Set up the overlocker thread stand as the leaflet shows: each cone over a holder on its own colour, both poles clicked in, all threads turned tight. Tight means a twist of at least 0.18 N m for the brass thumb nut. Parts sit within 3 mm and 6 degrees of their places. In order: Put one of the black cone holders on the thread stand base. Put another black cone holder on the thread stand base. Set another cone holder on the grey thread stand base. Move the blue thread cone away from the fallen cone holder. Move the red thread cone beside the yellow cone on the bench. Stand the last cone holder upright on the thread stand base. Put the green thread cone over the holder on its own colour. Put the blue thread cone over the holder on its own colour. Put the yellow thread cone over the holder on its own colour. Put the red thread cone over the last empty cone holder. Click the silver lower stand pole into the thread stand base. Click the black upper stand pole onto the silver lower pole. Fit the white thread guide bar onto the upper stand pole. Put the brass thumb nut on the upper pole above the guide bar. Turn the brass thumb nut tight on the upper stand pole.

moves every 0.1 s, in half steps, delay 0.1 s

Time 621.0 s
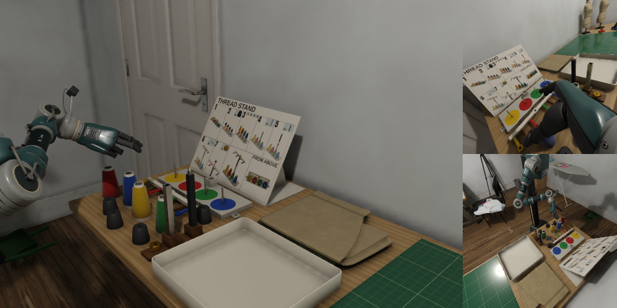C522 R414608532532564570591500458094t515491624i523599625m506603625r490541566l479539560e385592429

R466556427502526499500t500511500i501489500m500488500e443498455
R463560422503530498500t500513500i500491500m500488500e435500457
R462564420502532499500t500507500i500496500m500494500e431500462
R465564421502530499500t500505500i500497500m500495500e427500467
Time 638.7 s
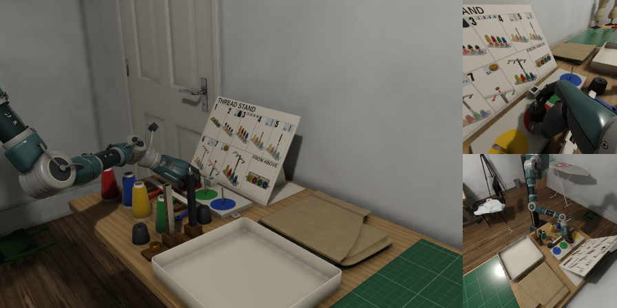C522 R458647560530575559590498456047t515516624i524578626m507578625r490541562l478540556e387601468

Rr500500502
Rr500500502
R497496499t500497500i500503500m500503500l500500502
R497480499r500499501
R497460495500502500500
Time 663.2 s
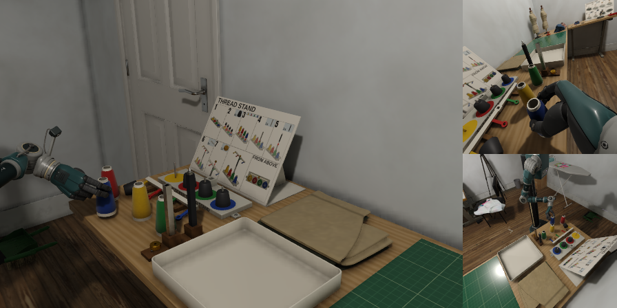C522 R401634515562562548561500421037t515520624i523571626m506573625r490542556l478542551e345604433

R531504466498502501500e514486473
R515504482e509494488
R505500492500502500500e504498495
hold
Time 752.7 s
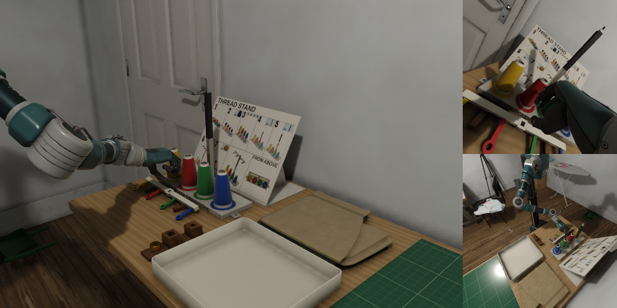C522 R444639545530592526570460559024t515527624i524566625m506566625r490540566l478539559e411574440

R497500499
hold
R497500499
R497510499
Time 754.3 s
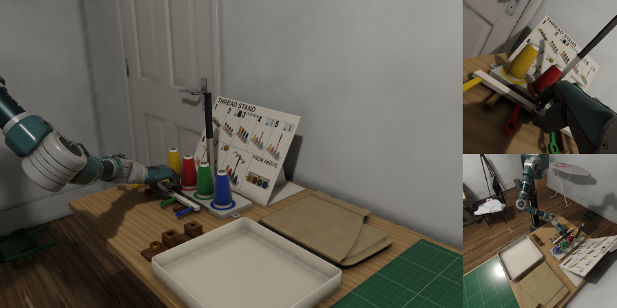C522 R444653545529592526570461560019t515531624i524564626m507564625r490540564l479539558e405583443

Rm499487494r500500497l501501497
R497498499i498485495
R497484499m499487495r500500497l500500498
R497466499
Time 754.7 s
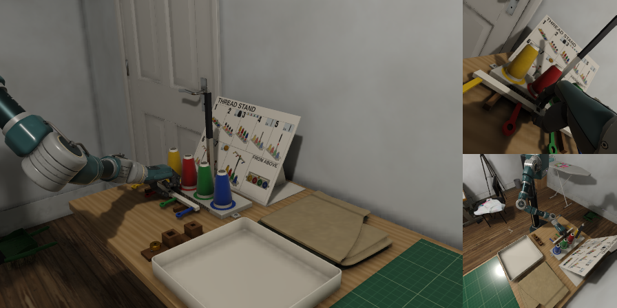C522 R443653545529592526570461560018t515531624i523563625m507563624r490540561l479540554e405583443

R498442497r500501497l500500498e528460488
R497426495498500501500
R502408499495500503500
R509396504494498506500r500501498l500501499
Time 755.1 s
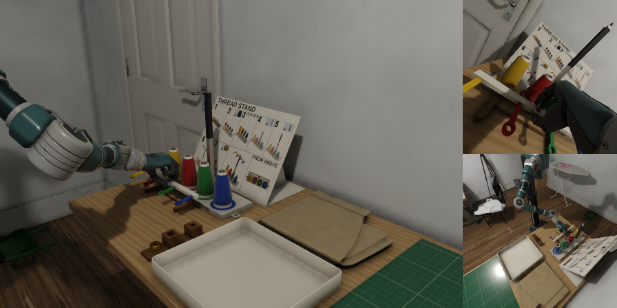C522 R444640544529592525570462560018t515530624i523563625m507563625r490541558l479540552e410576441

R516388507495498508500
R519388509495500508500
R521388511492500507500t504528489r499502499l500501499
R522390513492498507500
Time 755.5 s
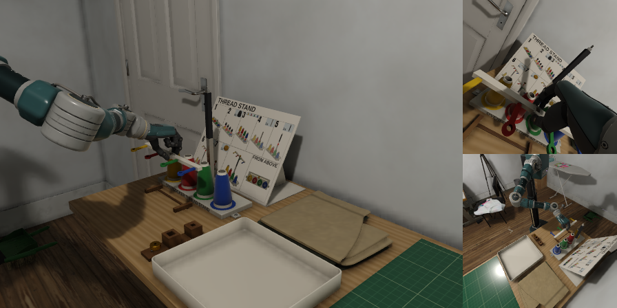C522 R447618546524595521572468562018t515530624i523563625m507563625r490541556l478541551e419560440

R524390514494500506500
R526392513495500508500
R529392513493500509500
R532394516493500509500
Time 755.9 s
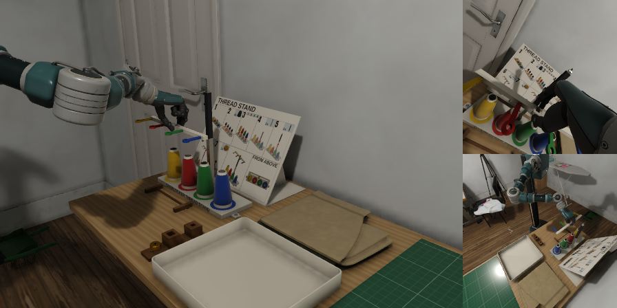C522 R453595549519597516573475564018t516530624i523563625m507563625r490543556l478542551e424548442

R536396518492500507500
R540400520494500506500
R549410524494500506500
R556426527494500506500
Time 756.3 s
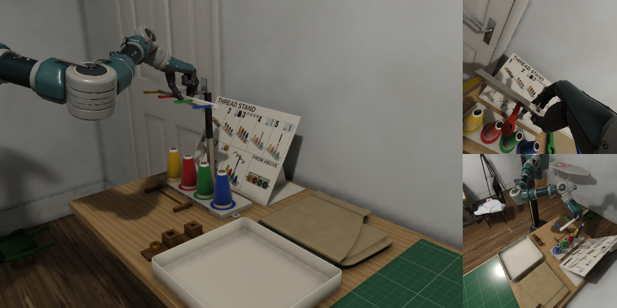C522 R462574554514598511574482565018t516530624i523563625m507563625r490543556l478542551e427547450

R561448529494500506500
R558468528496500505500
R543488521
R523504512500500500500
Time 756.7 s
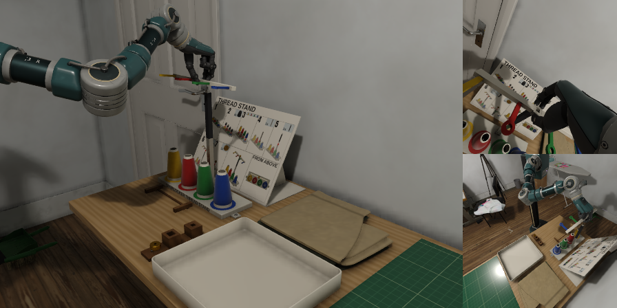C522 R475565560509599507574489566018t516530624i523563625m507563625r490543556l478542551e428549466

R508506502
hold
hold
R497498499
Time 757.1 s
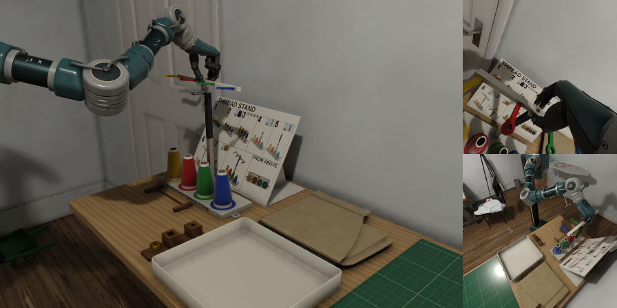C522 R477566561509599507574489566018t516530624i523563625m507563625r490543556l478542551e428549469

R497498499501500497500
R497498499505500492500
R497498499511500487500
R497500499513500483500
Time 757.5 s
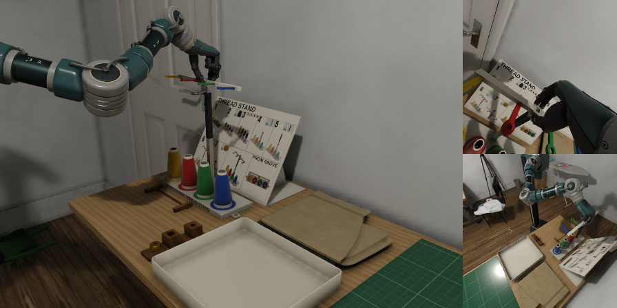C522 R477566562512599510574484566018t516530624i523563625m507563625r490543556l478542551e428550468

R497500499513500483500
R496500500509500488500
hold
hold
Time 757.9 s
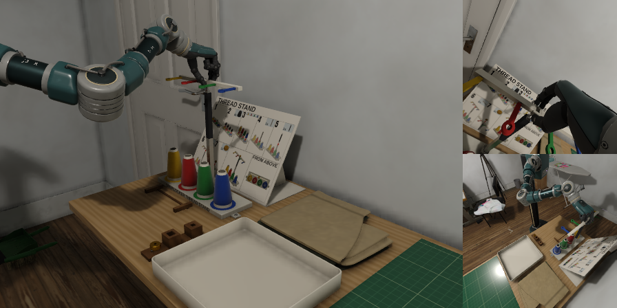C522 R478566562522596517571472564018t516530624i523563625m507563625r490543556l478542551e427551462

hold
R494498497
R491500496
hold
R495504499
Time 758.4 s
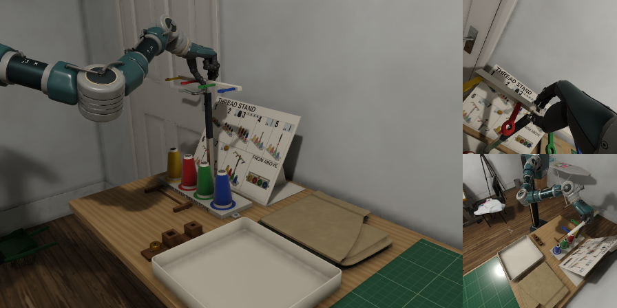C522 R477566562522596517571472564018t516530624i523563625m507563625r490543556l478542551e427551461

R497520499
R497534499e499502491
R496530498e499502491
R498518497
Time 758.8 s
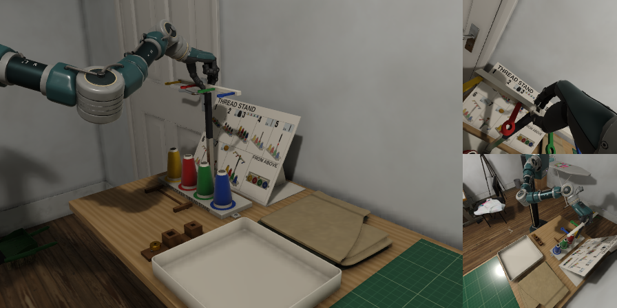C522 R477571562522596517571472564018t516530624i523563625m507563625r490543556l478542551e427551460

hold
R496502500
Rt503529488i499486495
R497502499
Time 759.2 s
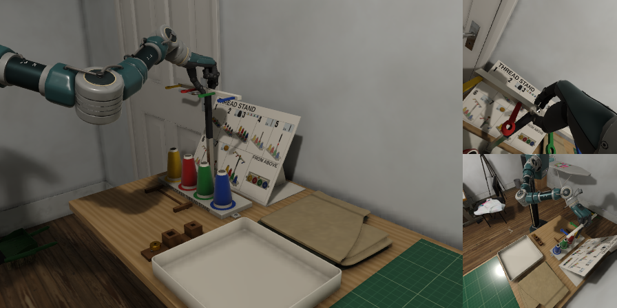C522 R477573562522596518571472564018t516530624i523563625m507563625r490543556l478542551e427552459

Rt502522492i499490497m499491497
R497498499t500508498i499497499m499497499
R497496499t500499500i499500500m500500499
Rt500499500i499501500m500501500
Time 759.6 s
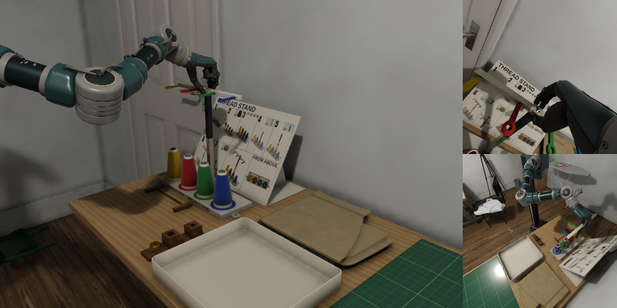C522 R477573562522596517571472564018t515530624i524563625m506563625r490543556l478542551e427552459

Rt500499500i499502500m500502500
Rt500499500i499503500m500502500
R495494499t500498500m500503500
R495480499t500493500i500507500m500507500r500499504l500499503
R496460498500498500500m500506501
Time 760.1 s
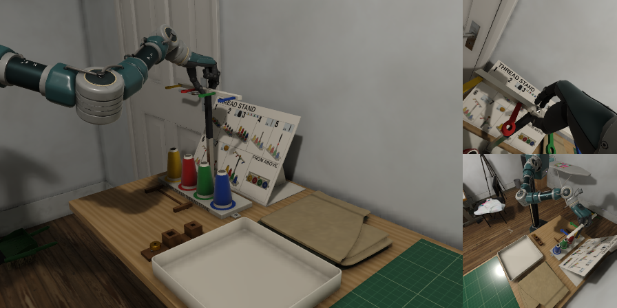C522 R477573562522596517571472564025t515527625i523567625m507566625r490543556l478542551e427552459

R496434493497488499500t500496500i501504500r500498507l501498506
R494416485496476500500l501499504
R488414472495470499500r500501503l500500503
R484424458495468499500r500500502l500500502
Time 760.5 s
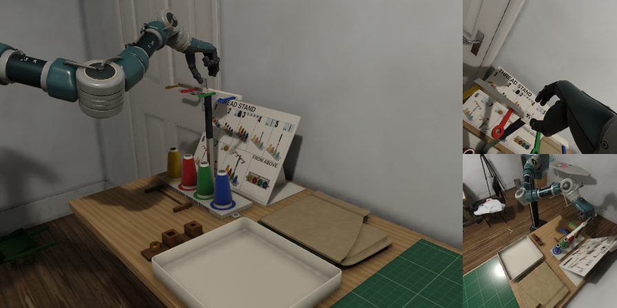C522 R477561561520596518565473571036t515521625i524572625m507572626r490541563l478539556e428547460

R479452445495470499500r500500502
R476482433495470499500
R472514426495468499500l501500501
R470534422493464500500r500499501
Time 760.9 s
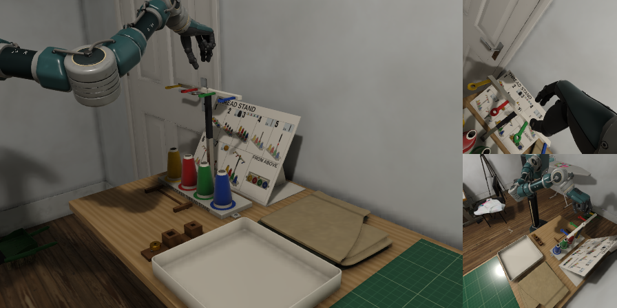C522 R473550550517597518547476585036t515521625i524572625m507572626r490541565l478539558e428538448

R469552423493462500500e460358412
R472560426493464500500
R479568429493466500500
R480576431493464500500
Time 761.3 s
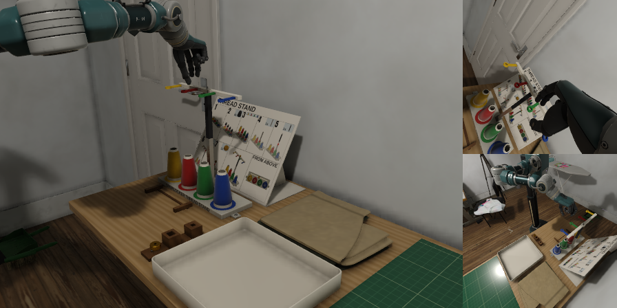C522 R467560533512598517523481595036t515521625i524572625m507572626r490540566l479539559e421513428

R479578433493462500500
R477576434493462500500
R475578438490462499500
R476578440490462499500
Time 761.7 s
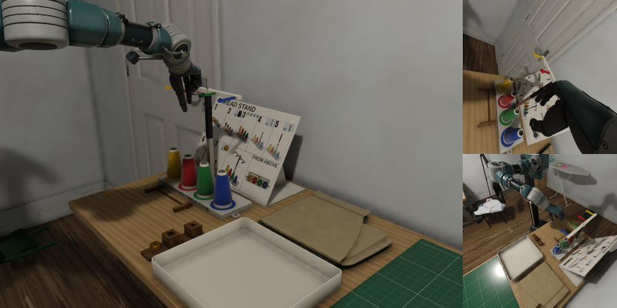C522 R463576519508599515497485599036t515521625i524572625m507572626r490540566l479539559e417511423

R476578440492462498500
R478578439492462498500
R478580439492462498500
R479580441491462501500
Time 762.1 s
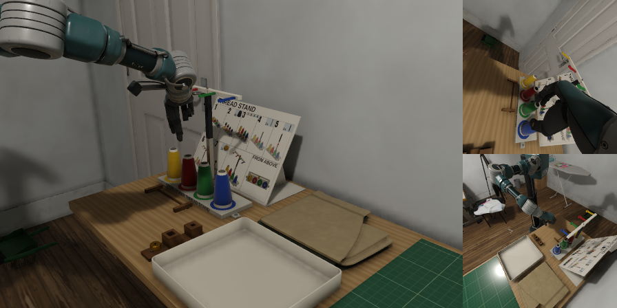C522 R459592505504599512470490595036t515521625i524572625m507572626r490540566l479539559e417514422

R477580442491462501500
R477578442492462498500
R478578439492462498500
R478578439492462498500
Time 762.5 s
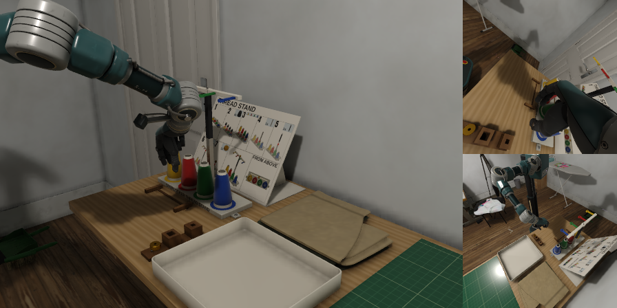C522 R455609492501600508445494583036t515521625i524572625m507572626r490540566l479539559e419518424

R477580442492462498500
R477580442490462499500
R479576445491464501500
R479572449493466500500
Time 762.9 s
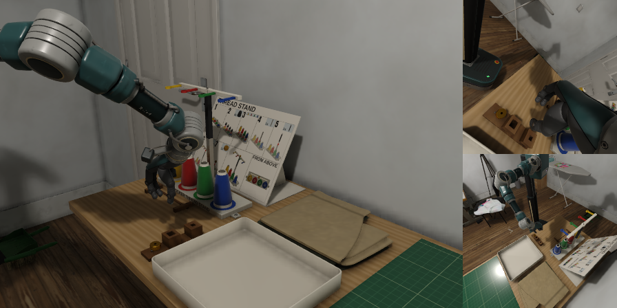C522 R450626479500600503424498565036t515521625i524572625m507572626r490540566l479539559e422524429

R485556463495476499500
R488538477496486498500
R494518490
R495504496500498500500
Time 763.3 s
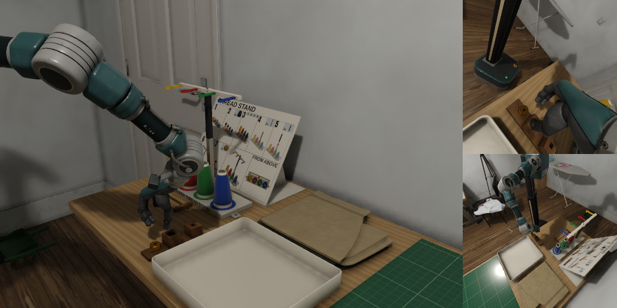C522 R447638470500600500413500550036t515521625i524572625m507572626r490540566l479539559e424530434

R497498499
hold
R498500501
R496510500
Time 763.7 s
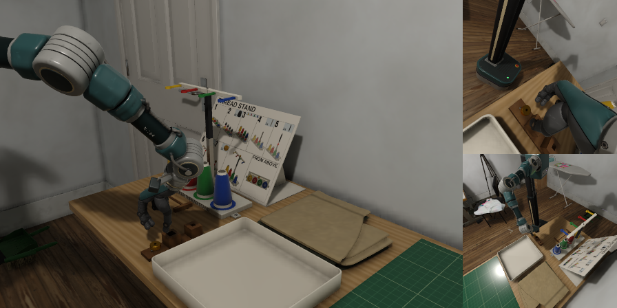C522 R447639470500600500413500549036t515521625i524572625m507572626r490540566l479539559e424530434

R493520500
R490534499
R491542496
R489540497
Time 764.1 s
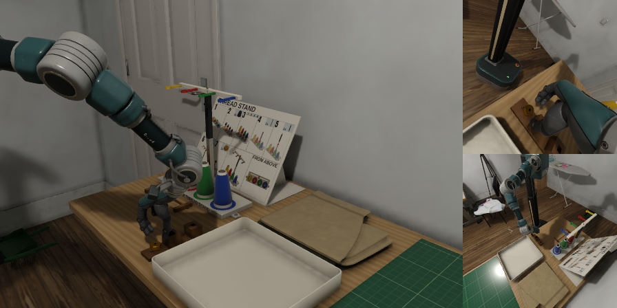C522 R446645470500600500413500549036t515521625i524572625m507572626r490540566l479539559e425533436

R492530498t500504500i500497500m500497500
R492520498t500506500i500495500m500494500
R495514499t500506500i500495500
Rt500505500i500494500m500494500
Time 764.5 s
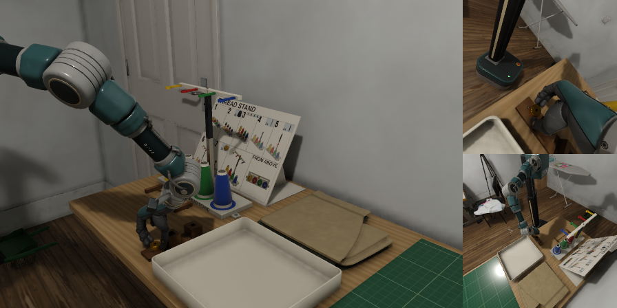C522 R445651469500600500413500549028t515525625i524569626m507568626r490540566l479539559e425537439

Rt500505500i500494500m500494500
R497498499t500500499i500499500m500494500
Rt500506498i499497499m500498498
Rt501515496i499494498m499496497r500500498l500500498
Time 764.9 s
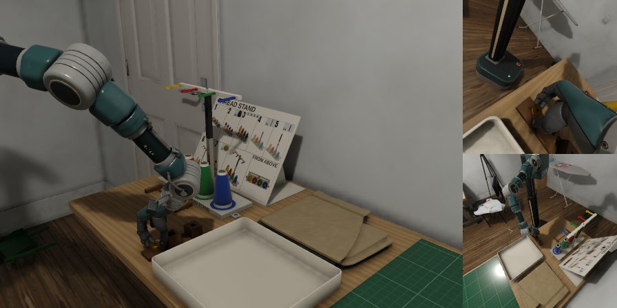C522 R445652469500600500413500549023t515526625i524565626m507563626r490540566l479539559e426538439

Rt502523493i498491497m499493496r500500497
R497496499t502523493i498490497m499490496r500500497l501500497
R497480499i498489496r500500497
R497462499t502521493r500500497l501501498
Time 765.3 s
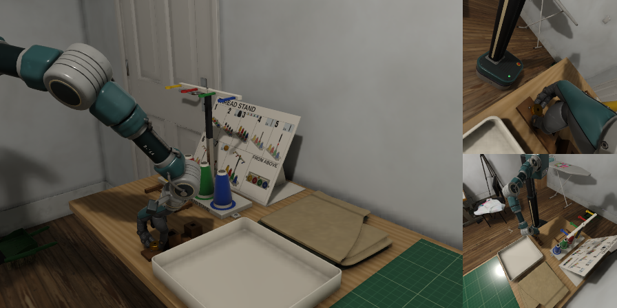C522 R445651469500600500413500549020t515529624i523565625m506564625r490540563l479540556e426538439

R497438502500502500500r500500497l500500498
R500418507500506500500i499489497r500500497l500500498
R505402520500512500500
R508396533500516500500r500501497l500501498
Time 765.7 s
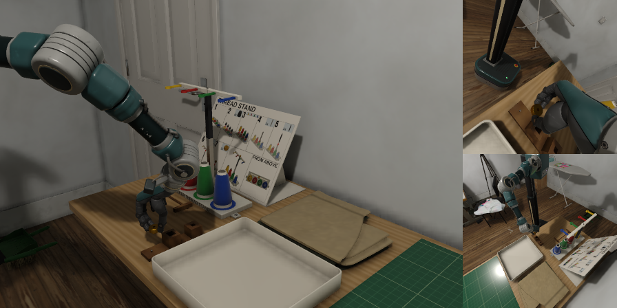C522 R446637470500600500414500552020t515530624i524565625m506564625r490540559l479540554e424530433

R511394542500518500500
R514396547500518500500
R517400553501520502500r500501499l500501499
R517404557501520502500
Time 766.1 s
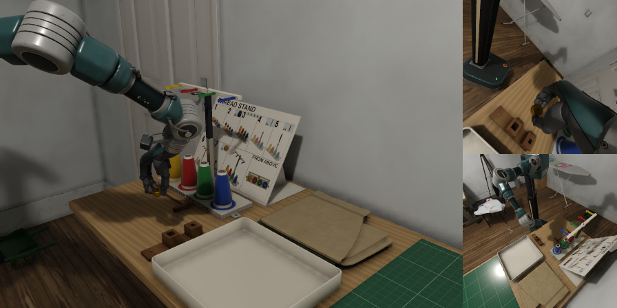C522 R449616480501600499422501562020t515530624i524565625m506564625r490541557l478541552e421520426

R519406559501518502500
R520406560500518500500r500501499l500500499
R520406565500518500500
R519410568500518500500
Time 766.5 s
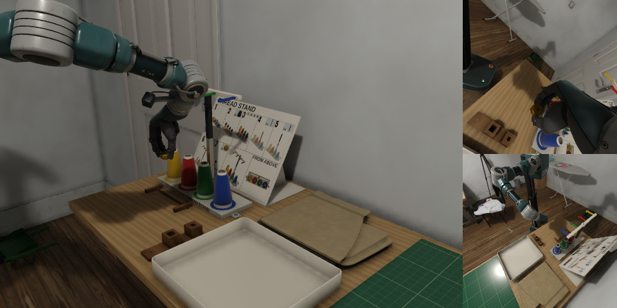C522 R454596493500600499431501572020t515530624i524565625m506564625r490542556l478542551e419517425

R522414568501520502500
R523416570501520502500
R523420575501518502500
R525426581500518500500
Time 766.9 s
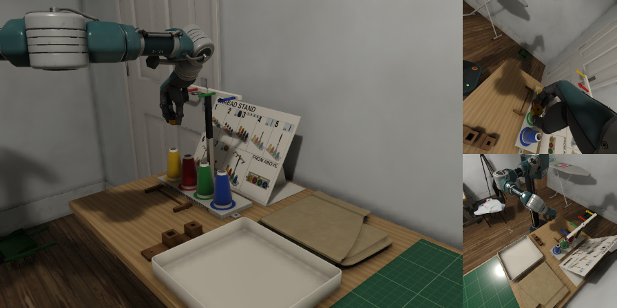C522 R459578508499600498442501581020t515530624i524565625m506564625r490542556l478542551e422521430

R528434586500520500500
R528442590500520500500
R530454594500518500500e526534603
R530464598500518500500e522516612
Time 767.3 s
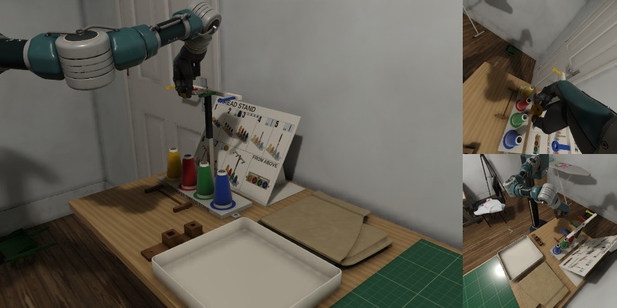C522 R466566527499600498453501588020t515530624i524565625m506564625r490542556l478542551e428531445

R532476602500518500500
R532486602500518500500
R531494596499516498500
R528500586499514498500i498488496r499501500
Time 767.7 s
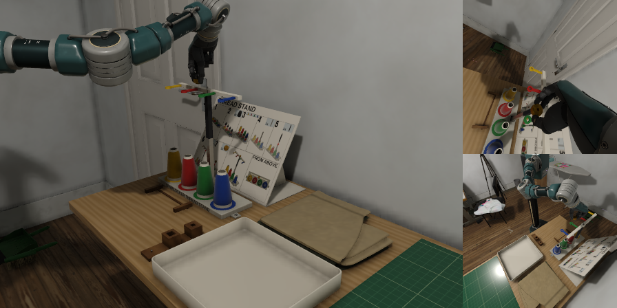C522 R473561549498600498465502594020t515530624i524565625m506564625r490542556l478542551e431533469

R520506560499510498500
R510512536501506497500
R503510512
R500504500
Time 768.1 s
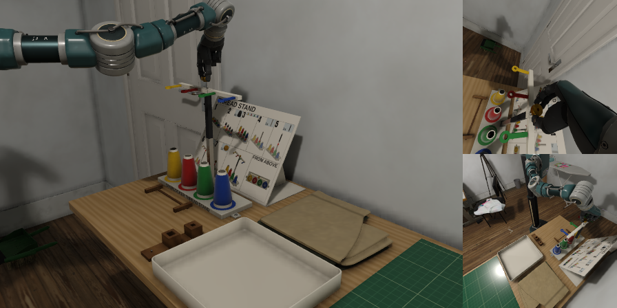C522 R477563562498600497472502596020t514530624i524565625m506564625r490543556l478542551e429530487

hold
hold
hold
hold
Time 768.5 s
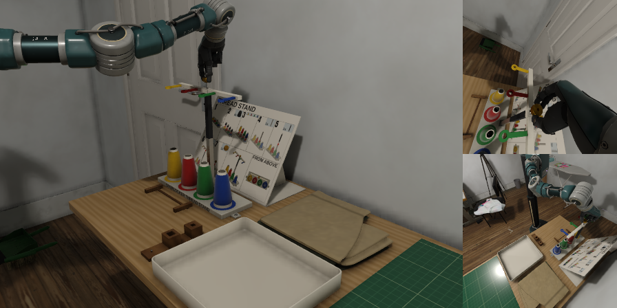C522 R478563561499600497472502596020t514530624i524565625m506564625r490543556l478542551e429531488

R494498497
hold
hold
R495498499
